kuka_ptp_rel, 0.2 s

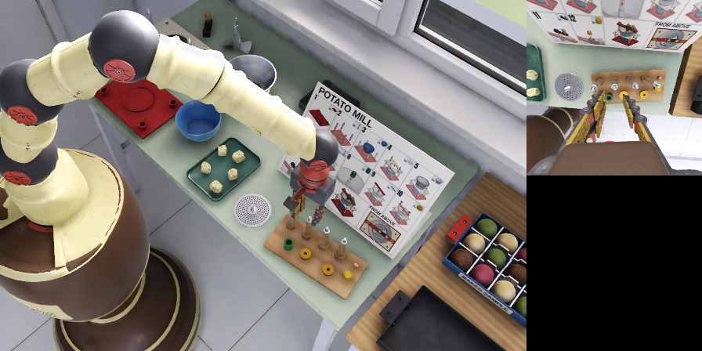R joints 74 25 24 85 0 46 -56, 207 -592 165, 0 1 -100, -30 -95 -1, 36. Torso joints 180. Base. Camera -368 -677 1254, 50 17 -85, 33 -94 0

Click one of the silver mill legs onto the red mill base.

PTP_REL {A1 0.05, A2 0.09, A3 -0.02, A4 -0.08, A5 0.04, A6 0.04, A7 -0.08}
SET_base({forward 19.6, left 29.9, turn_left 0.00})
